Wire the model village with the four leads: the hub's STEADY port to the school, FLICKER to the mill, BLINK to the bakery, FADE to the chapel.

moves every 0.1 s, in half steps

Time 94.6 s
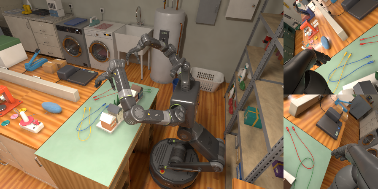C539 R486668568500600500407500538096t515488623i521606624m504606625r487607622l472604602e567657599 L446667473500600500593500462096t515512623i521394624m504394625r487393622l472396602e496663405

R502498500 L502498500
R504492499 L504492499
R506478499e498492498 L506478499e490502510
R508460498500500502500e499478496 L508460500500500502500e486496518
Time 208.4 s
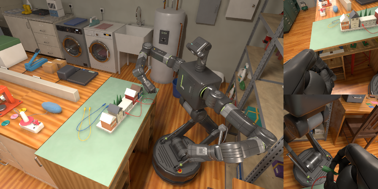C539 R528715523525590535565511425000t518536606i519556608m506545562r490543556l478541551e514653595 L569682362507591540598500483000t521456580i518453624m506456574r490459567l478461560e651666371

R445486394498440500500
R445500395498440500500
R446510397498442500500
R446518399498442500500e480508332
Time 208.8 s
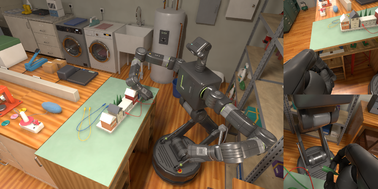C539 R516714501509591541590510458000t518536606i519556608m506545562r490543556l478541551e501653562 L568681362507591540598500483000t521456580i518453624m506456574r490459567l478461560e651666371

R447520401500440502500e497510334 Le502500500
R449522413501440504500e511516350 Le502500500
R455522426499438504500
R461522454498436509500
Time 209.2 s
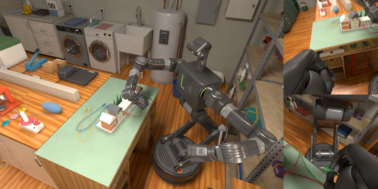C539 R507718484494591541599510493000t518536606i519556608m506545562r490543556l478541551e503656532 L568681362507591540598500483000t521456580i518453624m506456574r490459567l478461560e651666371

R468522477497434513500
R473522500495432515500
R477522509495432515500
R479522515496432517500t503519488i505481486
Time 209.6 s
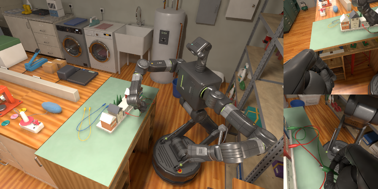C539 R499723479469590531591518538000t518536606i519556608m506545562r490543556l478541551e505656524 L568681362507591540598500483000t521456580i518453624m506456574r490459567l478461560e651666371

R481524515495432515500i505480485
R481526515497436515500t503521487
R481528515497442513500t503519488i505481486
R483532514496454511500t502517490i504483488
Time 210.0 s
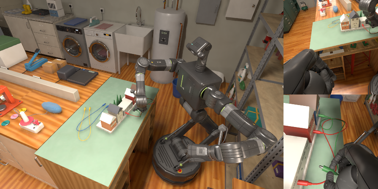C539 R494729481449586507558528576000t518536606i519556608m506545562r490543556l478541551e504654526 L568681362507591540598500483000t521456580i518453624m506456574r490459567l478461560e651666371

R486538511497468507500t502513493i503486491m500500499r500501499l500501499
R492540508498484502500t501509495i502490493
R495538505
R497528505m500500501
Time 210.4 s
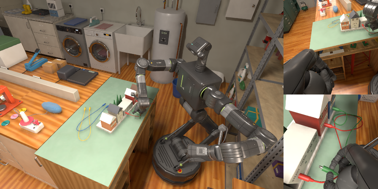C539 R492737482446584498545531584000t518535606i519556608m506545561r490543555l478543550e504657528 L568681362507591540598500483000t521456580i518453624m506456574r490459567l478461560e651666371

R499520504500500500500i502490494
R498508502
hold
hold
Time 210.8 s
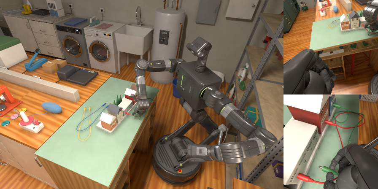C539 R491740482446584498545531584000t518535606i519556608m506545562r490543555l478543550e503658527 L568681362507591540598500483000t521456580i518453624m506456574r490459567l478461560e651666371

hold
hold
hold
R503498505
hold
